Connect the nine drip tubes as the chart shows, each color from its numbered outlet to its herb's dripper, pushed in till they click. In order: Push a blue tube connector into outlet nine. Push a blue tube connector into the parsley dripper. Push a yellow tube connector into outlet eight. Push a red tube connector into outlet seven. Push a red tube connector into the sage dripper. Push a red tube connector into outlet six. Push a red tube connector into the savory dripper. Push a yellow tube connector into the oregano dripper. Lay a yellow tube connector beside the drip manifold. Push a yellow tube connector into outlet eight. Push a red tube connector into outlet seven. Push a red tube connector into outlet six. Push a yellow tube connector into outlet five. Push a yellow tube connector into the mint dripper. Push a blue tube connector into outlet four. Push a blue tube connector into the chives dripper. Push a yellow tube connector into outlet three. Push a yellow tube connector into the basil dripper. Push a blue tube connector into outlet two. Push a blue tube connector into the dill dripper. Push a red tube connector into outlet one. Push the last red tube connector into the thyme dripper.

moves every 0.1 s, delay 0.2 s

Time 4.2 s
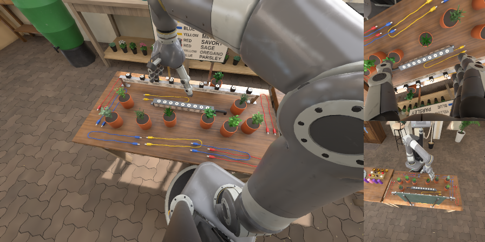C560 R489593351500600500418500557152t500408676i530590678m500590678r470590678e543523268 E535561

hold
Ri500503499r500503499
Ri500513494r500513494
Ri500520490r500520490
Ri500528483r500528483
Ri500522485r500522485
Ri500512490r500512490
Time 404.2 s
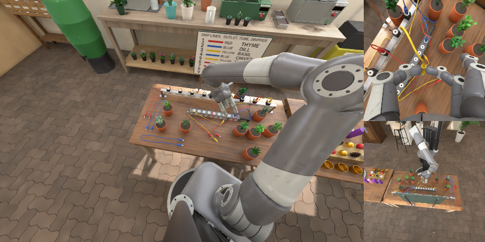C560 R569654373550587506525493403006t500483659i530595676m500512661r470595677e580544295 E535561

R521503516503508485500e485518524
R521504517503508484500e486521525
R522504517502508484500
R522504516501508485500
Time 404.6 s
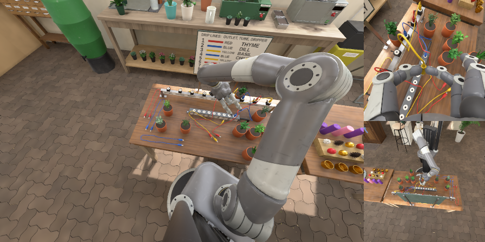C561 R580654380570571502510493401006t500483659i530595676m500512661r470595677e571550306 E535561

R520509513501508485500
R517515509501507485500
R513524503500507486500
R509533496500508488500
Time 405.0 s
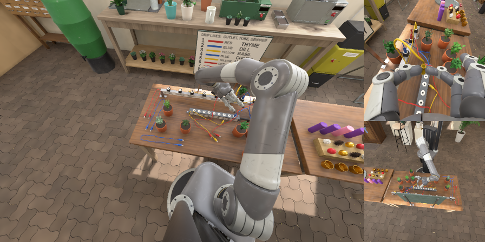C560 R588656386582556494497494400006t500483659i530595676m500512661r470595677e565559315 E535561

R507540492499507489500e486541523
R505542490499507490500
R504542488499506491500
R502540487499503492500
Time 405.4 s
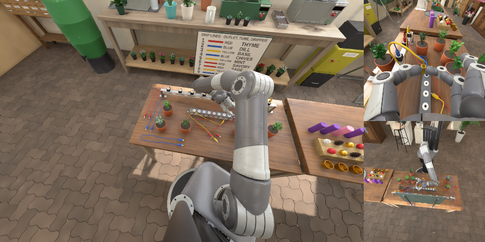C560 R592671384590541483484494401006t500483659i530595676m500512661r470595677e558575325 E535561

R501536488499501494500
R500531491500500497500e496524506
R499522495500499499500e500517504
R500514497e501511503
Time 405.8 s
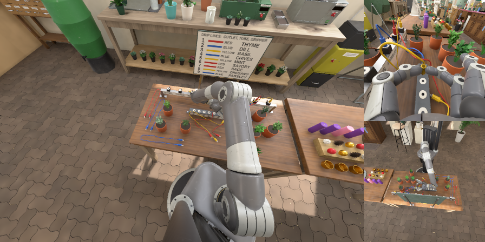C561 R593687378593531478479495402006t500483659i530595676m500512661r470595677e551591331 E535561

R500507499
R500503500
hold
hold
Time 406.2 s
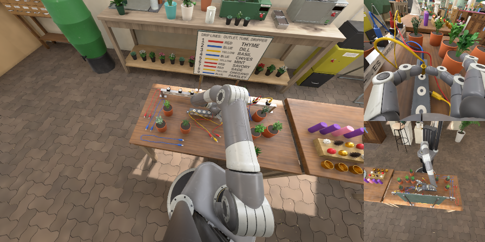C561 R593693378593530479480495402006t500483659i530595676m500512661r470595677e551597332 E535561

hold
R501501500501500500500
R501503500502500500500
R501506500502500500500
R501507500
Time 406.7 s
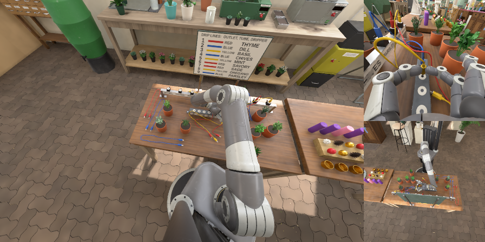C560 R593694378593531480480496402006t500483659i530595676m500512661r470595677e552597332 E535561

R501505500501500500500
R500503500
hold
R500502500
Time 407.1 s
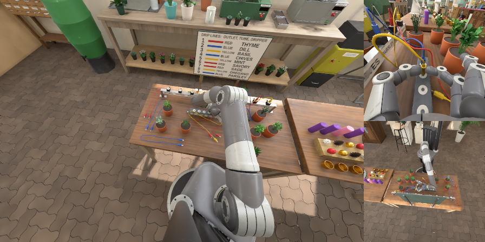C560 R593696378593531480480498402006t500483659i530595676m500512661r470595677e551598333 E535561

hold
hold
hold
R500503500
